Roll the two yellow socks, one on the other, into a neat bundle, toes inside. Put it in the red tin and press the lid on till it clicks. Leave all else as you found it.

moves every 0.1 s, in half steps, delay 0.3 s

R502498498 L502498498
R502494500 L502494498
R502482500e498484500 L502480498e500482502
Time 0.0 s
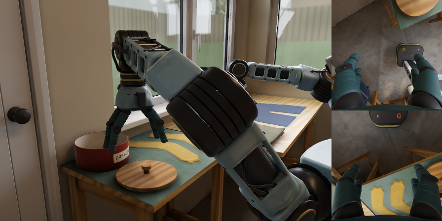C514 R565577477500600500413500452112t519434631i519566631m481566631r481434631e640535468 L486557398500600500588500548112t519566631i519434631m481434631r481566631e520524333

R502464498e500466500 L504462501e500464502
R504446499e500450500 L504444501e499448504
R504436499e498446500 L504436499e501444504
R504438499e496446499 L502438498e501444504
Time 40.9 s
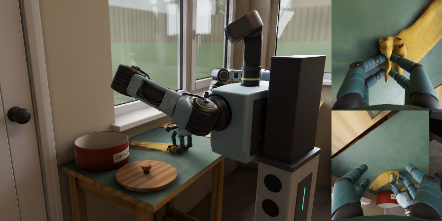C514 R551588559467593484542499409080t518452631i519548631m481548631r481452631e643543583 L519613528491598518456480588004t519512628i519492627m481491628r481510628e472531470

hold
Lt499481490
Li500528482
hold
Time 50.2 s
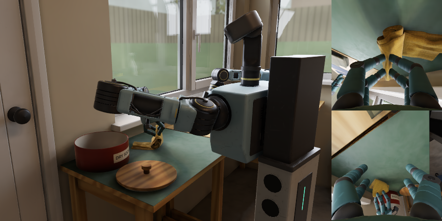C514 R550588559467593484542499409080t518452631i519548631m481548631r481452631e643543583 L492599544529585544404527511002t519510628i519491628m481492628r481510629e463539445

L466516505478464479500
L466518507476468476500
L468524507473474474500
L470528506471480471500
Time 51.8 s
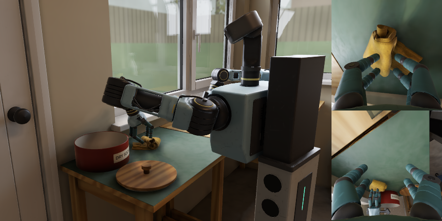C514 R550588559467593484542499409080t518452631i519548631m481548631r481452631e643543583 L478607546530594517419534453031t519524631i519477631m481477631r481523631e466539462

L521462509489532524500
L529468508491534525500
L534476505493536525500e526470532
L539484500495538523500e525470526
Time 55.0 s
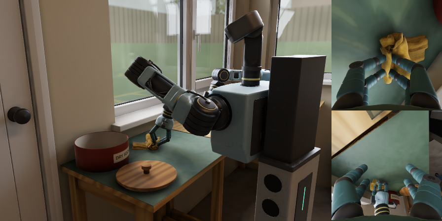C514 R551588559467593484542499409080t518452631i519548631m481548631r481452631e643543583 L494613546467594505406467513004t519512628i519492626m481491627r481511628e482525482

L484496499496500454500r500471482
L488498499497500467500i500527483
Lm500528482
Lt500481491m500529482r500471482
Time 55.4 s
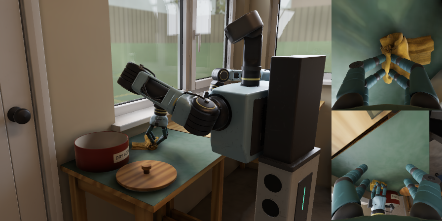C514 R551588559467593484542499409080t518452631i519548631m481548631r481452631e643543583 L492612546489599501402489514004t519511628i519491627m481491628r481510628e476530478

hold
Li500528482
L503500497501500496500t500481490i500529482r500471481
L517484498506498491500m500530481e496492489
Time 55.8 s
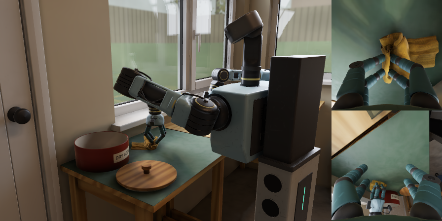C514 R551588559467593484542499409080t518452631i519548631m481548631r481452631e643543583 L491611546499600500401499514004t519511628i519491627m481490628r481509628e473533475

L533464497512496482500e491488476
L537446498518490475500
L529438498521486470500
L501444496519478469500r500470481
L472454496513474468500
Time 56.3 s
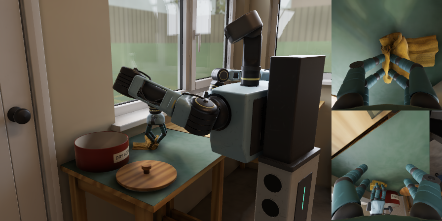C514 R550588559467593484542499409080t518452631i519548631m481548631r481452631e643543583 L493609546504600503401503513004t519511628i519491628m481490628r481509628e473532473

L447472497507470469500i500529481
L433490496501468467500m500530480
L427510496497470469500e485532482
L427528496491472467500e490538500
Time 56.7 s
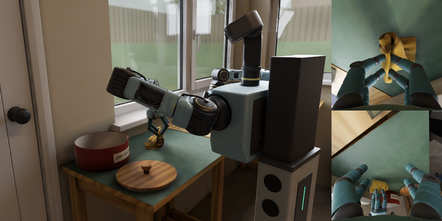C514 R551588559467593484542499409080t518452631i519548631m481548631r481452631e643543583 L495599546520597515402520503004t519511628i519491628m481490629r481509628e468532464

L437544497485478466500
L449554499482484468500r500471481
L467542499485492484500t500487494i500521488m500523487r500479488
L484520499489496502500t500499500i500504498m500505497r500496498
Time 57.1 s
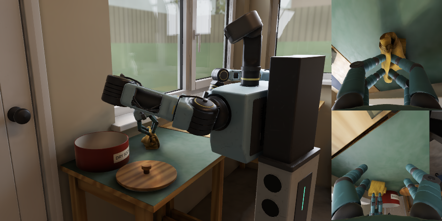C514 R550588559467593484542499409080t518452631i519548631m481548631r481452631e643543583 L484600546535592518409538485003t518511628i519491628m481490629r481509628e465538460

L495500497494498517500t500508503i500491503m500492502r500510503
L499494496495500523500t500511503i500487503m500488502r500513503
L498494498495500523500t500511502i500486503m500487503r500514503
L498492500493500523500i500489501m500491501r500509501
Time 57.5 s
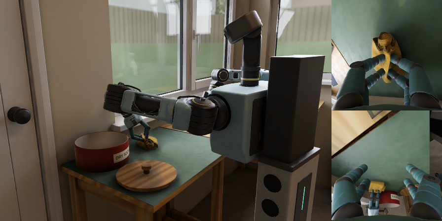C514 R550588559467593484542499409080t518452631i519548631m481548631r481452631e643543583 L477607546545588513415547475004t518511628i519491628m481490629r481509628e465545465

L491478496493500523500i500495500
L485460493493500523500t500504500i500496500m500496500r500504500
L491450494493500523500e515458507
L502448498493500525500t500504500i500496500m500496500r500505500e519454514
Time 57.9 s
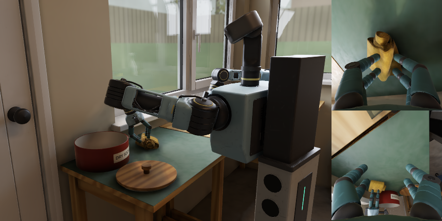C514 R550588559467593484542499409080t518452631i519548631m481548631r481452631e643543583 L476606546535593510411536474027t518522631i519479631m481479631r481521631e466541465

L516454501493504525500e523456517
L526460504493508523500t500504500i500495500m500495500r500505500e522462519
L532470503496512518500
L538476504497516514500t500505500i500495500m500495500r500505500
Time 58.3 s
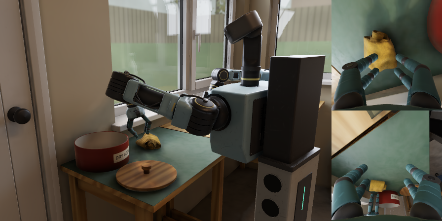C514 R550588559467593484542499409080t518452631i519548631m481548631r481452631e643543583 L474599545520598506406521472037t518527631i519474631m481474631r481526631e469534466

L540482503497520512500
L542486503497522512500t500505500i500495500m500495500r500505500
L540488503498524510500m500496500
L540490503498522510500
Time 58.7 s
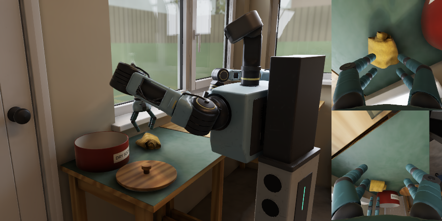C514 R550588559467593484542499409080t518452631i519548631m481548631r481452631e643543583 L479593546508600502403508478046t518531631i519469631m481469631r481531631e472528469

L529492500499516506500
L515496499
hold
hold
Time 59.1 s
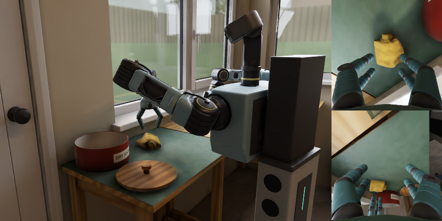C514 R550588559467593484542499409080t518452631i519548631m481548631r481452631e643543583 L486591547502600500400502491055t518536631i519465631m481465631r481535631e474526471

hold
hold
L498500500 B498500500
L495500503 B496500500
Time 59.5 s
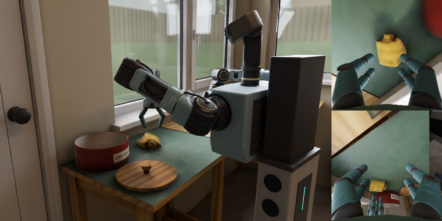C514 R550588559467593484542499409080t518452631i519548631m481548631r481452631e643543583 L488591547500600500400500495055t518536631i519464631m481464631r481536631e475525472

L490498508 B493500500
L487498512 B491499500
L482498517 B489499500
L480498518e508506518 B487499500
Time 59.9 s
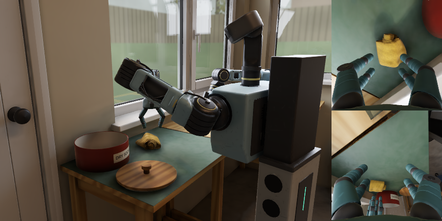C514 R551588558467593484542499409080t518452631i519548631m481548631r481452631e644543583 L488591547500600499400500495055t518536631i519464631m481464631r481536631e476526472

L477498522e510506521 B485499500
L475498523e511508523 B485499500
L475498523 B485499500
L475500523 B485499500
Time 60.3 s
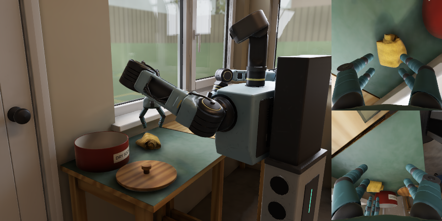C514 R555588555467593484542499409080t518452631i519548631m481548631r481452631e647543579 L488591547501600499400501495055t518536631i519464631m481464631r481536631e479527471

L475500521 B486499500
L477500520 B487499500
L480500518 B489499500
L485500513 B491500500
